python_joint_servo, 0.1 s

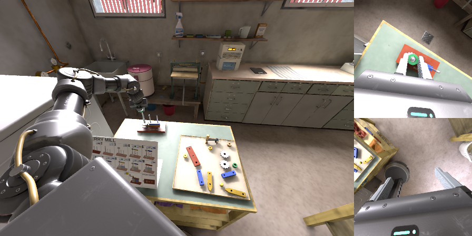R joints -27 134 18 109 -61 31 135, 450 -468 1202, 0 0 -100, 0 -100 0, 110. L joints 98 66 -121 77 -54 -16 -30, 553 673 996, 31 35 -88, 75 -66 0, 25. Torso joints 843. Base. Head 35 41. Camera 119 48 1546, 61 43 -66, 57 -82 0
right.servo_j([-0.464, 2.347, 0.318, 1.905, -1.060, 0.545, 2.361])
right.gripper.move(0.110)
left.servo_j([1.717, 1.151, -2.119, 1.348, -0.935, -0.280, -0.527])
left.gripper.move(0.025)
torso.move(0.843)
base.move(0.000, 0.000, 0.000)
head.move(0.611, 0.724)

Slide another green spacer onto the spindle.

right.servo_j([-0.466, 2.347, 0.318, 1.903, -1.060, 0.545, 2.360])
left.servo_j([1.698, 1.146, -2.120, 1.342, -0.914, -0.279, -0.533])
left.gripper.move(0.000)
